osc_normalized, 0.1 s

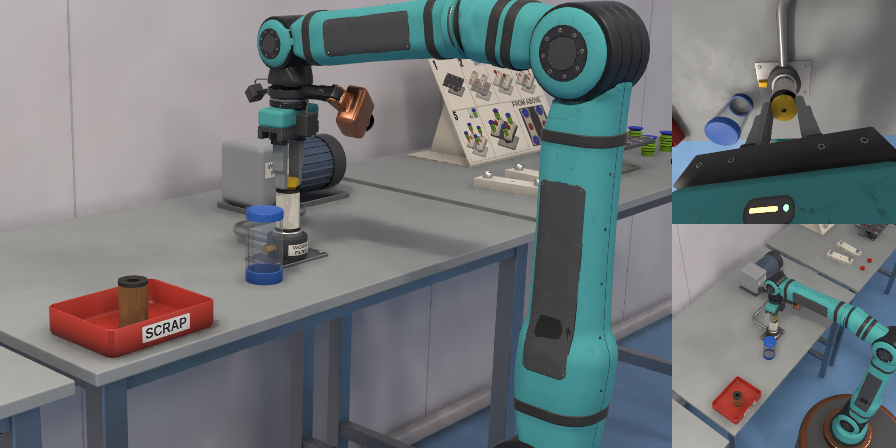R 591 65 135, 1 0 -100, 35 -94 0, 32. Camera -866 1120 530, 76 -60 -25, -62 -79 2

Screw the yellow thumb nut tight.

[0.000, 0.000, 0.000, 0.000, 0.000, 0.253, 0.21]
